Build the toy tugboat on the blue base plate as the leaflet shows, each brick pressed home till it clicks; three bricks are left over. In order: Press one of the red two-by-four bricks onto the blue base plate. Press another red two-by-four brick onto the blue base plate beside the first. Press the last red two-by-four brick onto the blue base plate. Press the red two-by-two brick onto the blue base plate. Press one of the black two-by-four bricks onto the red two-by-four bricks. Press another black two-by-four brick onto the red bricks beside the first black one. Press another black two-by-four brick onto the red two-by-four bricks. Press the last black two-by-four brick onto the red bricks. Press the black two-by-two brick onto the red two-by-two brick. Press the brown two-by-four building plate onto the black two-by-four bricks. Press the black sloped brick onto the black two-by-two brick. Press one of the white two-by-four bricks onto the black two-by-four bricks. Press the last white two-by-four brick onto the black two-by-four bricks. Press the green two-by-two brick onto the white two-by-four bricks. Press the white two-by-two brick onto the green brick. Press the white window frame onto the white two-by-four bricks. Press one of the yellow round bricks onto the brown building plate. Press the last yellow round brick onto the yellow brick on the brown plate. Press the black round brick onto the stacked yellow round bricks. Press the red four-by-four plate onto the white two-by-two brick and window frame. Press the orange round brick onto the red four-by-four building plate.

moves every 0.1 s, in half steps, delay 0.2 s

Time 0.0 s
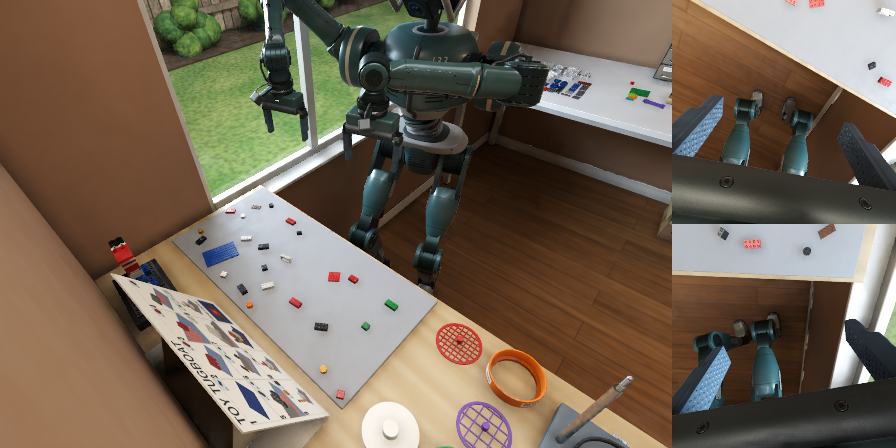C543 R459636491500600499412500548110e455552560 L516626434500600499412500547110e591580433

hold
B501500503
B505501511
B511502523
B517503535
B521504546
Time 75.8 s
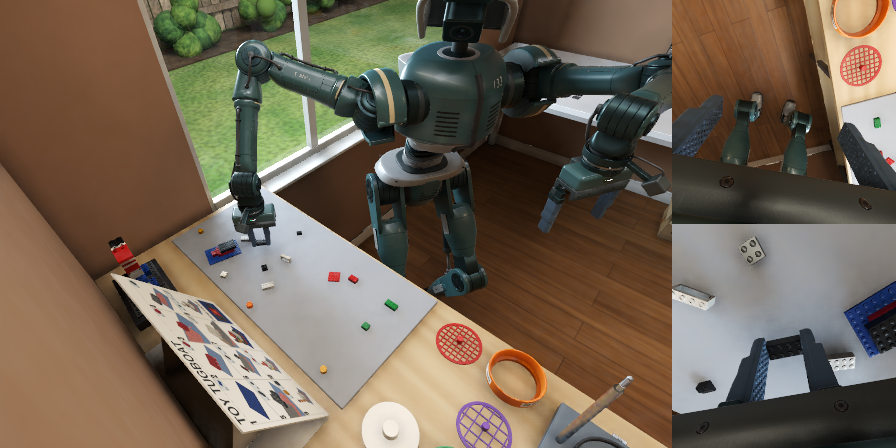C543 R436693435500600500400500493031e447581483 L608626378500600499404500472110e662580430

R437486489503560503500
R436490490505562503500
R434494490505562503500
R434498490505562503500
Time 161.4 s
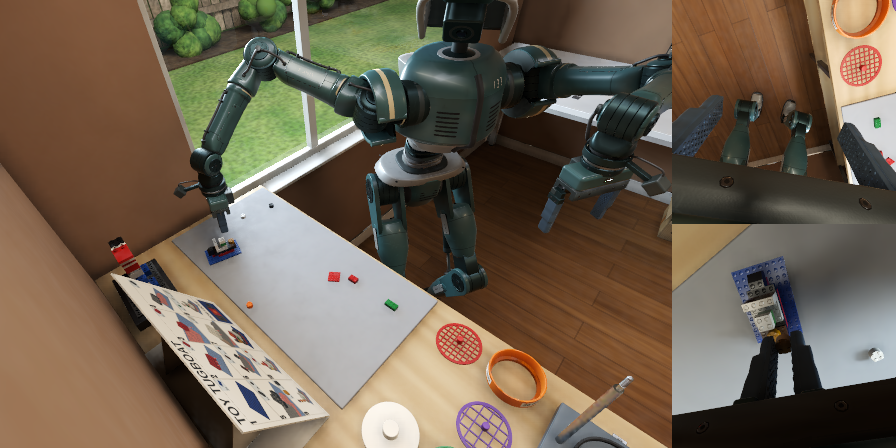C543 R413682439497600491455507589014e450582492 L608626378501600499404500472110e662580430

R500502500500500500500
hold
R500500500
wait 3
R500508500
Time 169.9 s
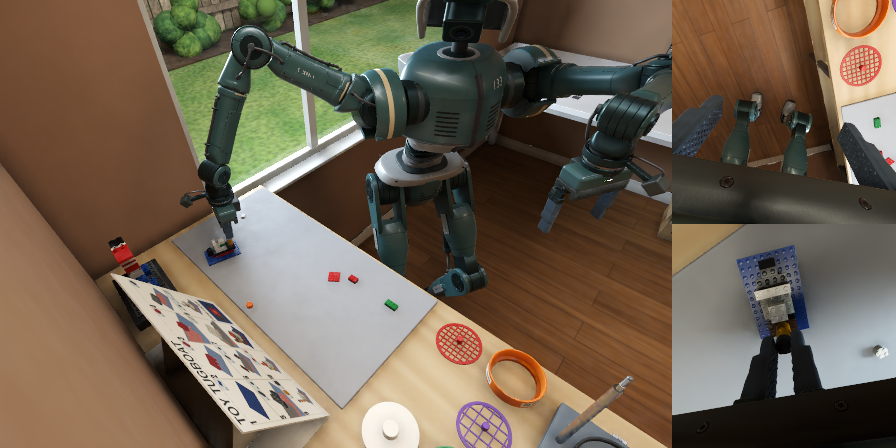C543 R415685436491600502452494588014e450568463 L608626378500600499404500472110e662580430

R497504499
R493502498501500502500
R494502500
R495502504500500500500
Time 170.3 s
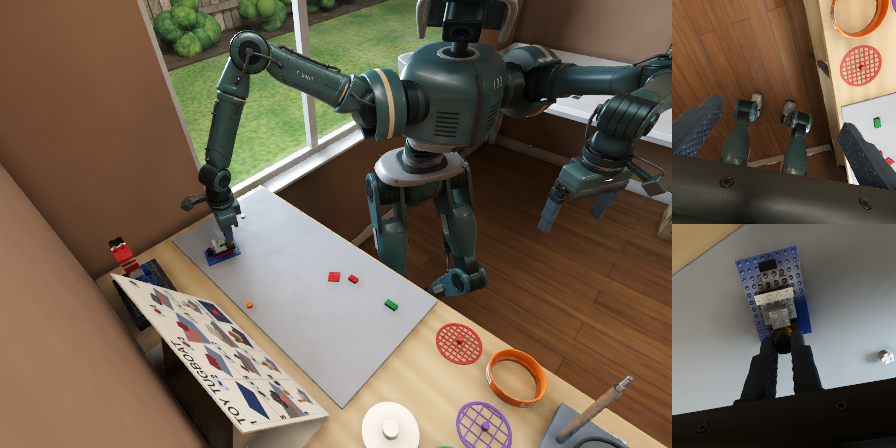C543 R414686435491600502452494588014e449569463 L608626378500600499404500472110e662580430

R495502504498500494500
R497502503497500491500
R499504503496500489500
R502504499496500489500
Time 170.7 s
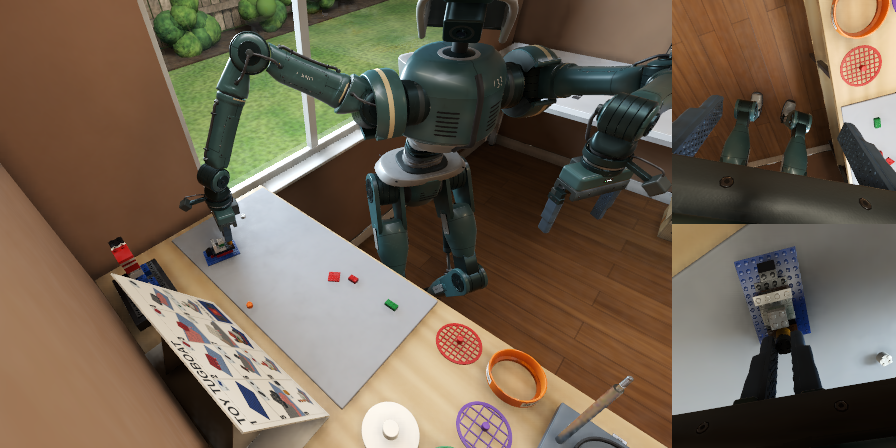C543 R413686436493600501452496588014e449571465 L608627378500600499404500472110e662580430

R504508499499500490500
R504514501502500493500
R506522500
R506528500
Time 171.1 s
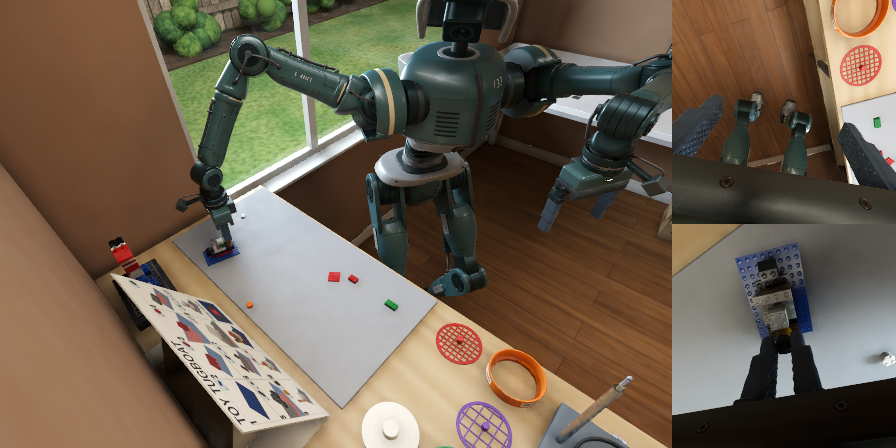C543 R413687436500600499452501588014e448573468 L608626378500600499404500472110e662580430

R506526500501498496500
hold
hold
R506526500501500497500
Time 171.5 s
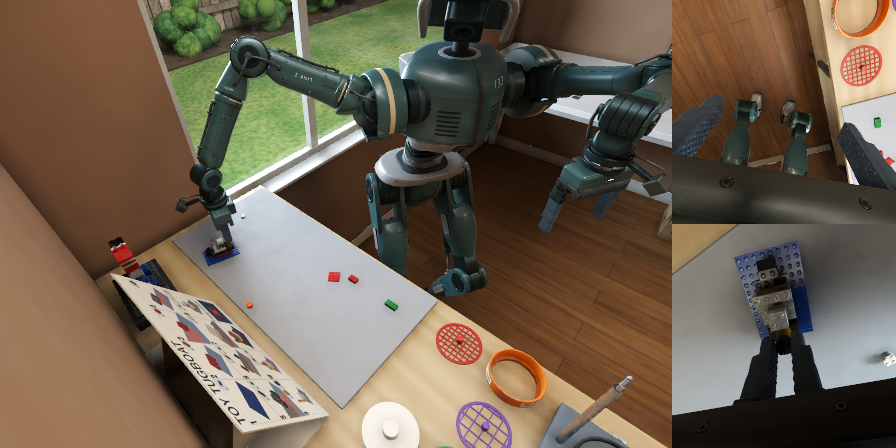C543 R413687436501600500452501588015e447574468 L609627378500600499404500472110e662580430

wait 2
R504514499
R500504500500500500510
R500502500500500500506
hold
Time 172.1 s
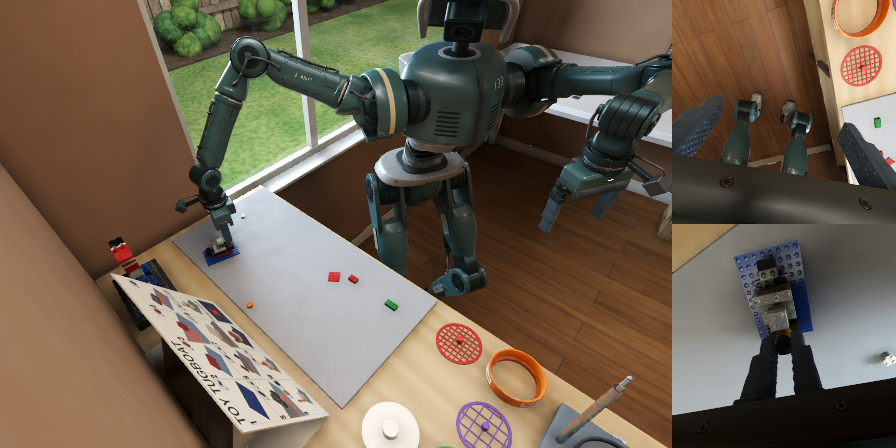C543 R413687436501600500452501588014e447574468 L609627378500600499404500472110e662580430

hold
R500496500
R500484500499500503500
R506472498499502503500
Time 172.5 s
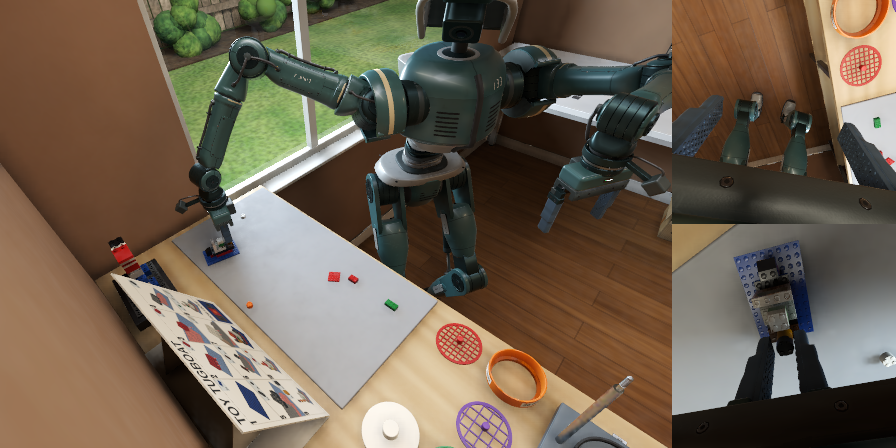C543 R413687436501600500452501588020e447574468 L608626378501600499404500472110e662580430

R530472488501508502500
R554482480500512500500
R543492484500510500500e508484499
Re498506520
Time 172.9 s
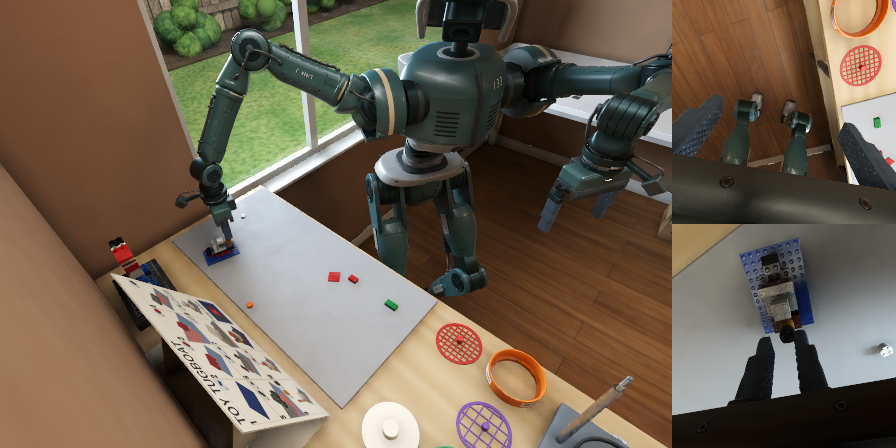C543 R416683435500600499454500589020e449570469 L608626378501600499404500472110e662580430

Re494518532
Re494520533
R511502496500502500521e496516527
R554502480500510500500e503494497
